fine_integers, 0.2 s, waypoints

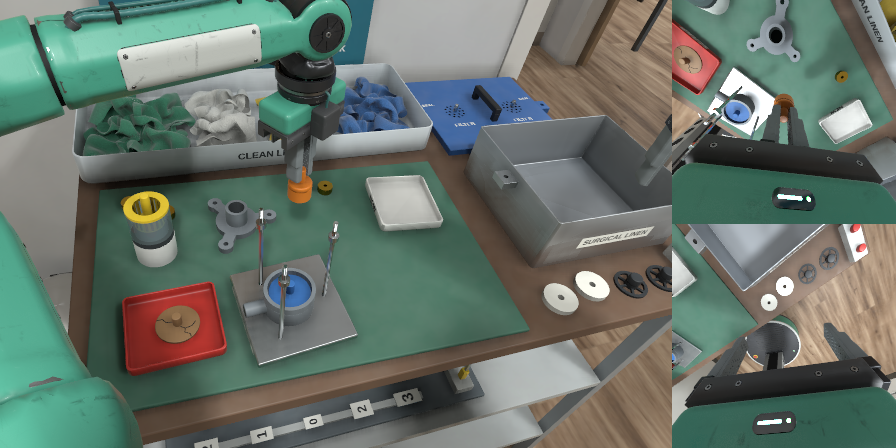R 570 -220 260, 0 0 -100, 0 -100 0, 110. L 583 256 163, 1 -1 -100, 87 -50 1, 11. Base. Camera 77 190 591, 70 1 -72, 13 -98 12
57045,-22032,25955,31407,-9,-38,11000,58304,25601,16283,27077,15644,-37,1128,0,0,0

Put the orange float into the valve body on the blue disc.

57043,-22057,25946,31408,-11,-19,11000,53855,25027,19592,27111,15661,-144,0,2,20,1
